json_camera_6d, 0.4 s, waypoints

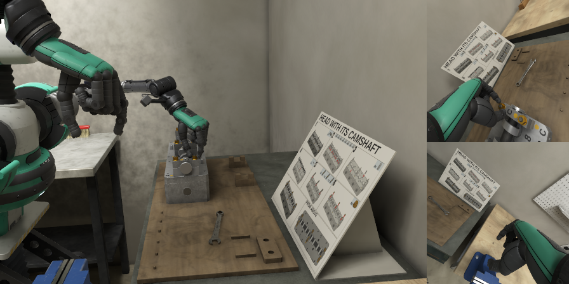R -175 -22 603, 5 97 25, 100 -6 6, 30, tips 15 16 125, 15 78 126, 6 44 74, -10 40 66, -22 39 59. L -55 34 1168, 8 97 23, -84 -6 54, 7, tips 16 -31 124, 15 -62 126, 7 -45 63, -10 -41 57, -22 -42 51. Base. Camera 1341, -5 -97 -26
{"right": {"position": [-0.175, -0.022, 0.603], "rotation": [-0.069, -0.251, 0.965, 0.997, -0.062, 0.055], "gripper": 0.030, "thumb": [0.015, 0.016, 0.125], "index": [0.015, 0.078, 0.126], "middle": [0.006, 0.044, 0.074], "ring": [-0.010, 0.040, 0.066], "little": [-0.022, 0.039, 0.059]}, "left": {"position": [-0.055, 0.034, 1.168], "rotation": [-0.539, 0.239, -0.808, -0.838, -0.059, 0.542], "gripper": 0.007, "thumb": [0.016, -0.031, 0.124], "index": [0.015, -0.062, 0.126], "middle": [0.007, -0.045, 0.063], "ring": [-0.010, -0.041, 0.057], "little": [-0.022, -0.042, 0.051]}, "base": [0.000, 0.000, 0.000]}

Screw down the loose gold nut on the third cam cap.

{"right": {"position": [-0.175, -0.022, 0.603], "rotation": [-0.065, -0.250, 0.966, 0.997, -0.065, 0.050], "gripper": 0.030, "thumb": [0.015, 0.016, 0.125], "index": [0.015, 0.078, 0.126], "middle": [0.006, 0.044, 0.074], "ring": [-0.010, 0.040, 0.066], "little": [-0.021, 0.039, 0.060]}, "left": {"position": [-0.054, 0.033, 1.168], "rotation": [0.259, 0.240, -0.936, -0.962, 0.156, -0.226], "gripper": 0.008, "thumb": [0.015, -0.031, 0.124], "index": [0.015, -0.062, 0.126], "middle": [0.006, -0.044, 0.072], "ring": [-0.010, -0.040, 0.063], "little": [-0.022, -0.040, 0.058]}, "base": [0.000, 0.000, 0.000]}
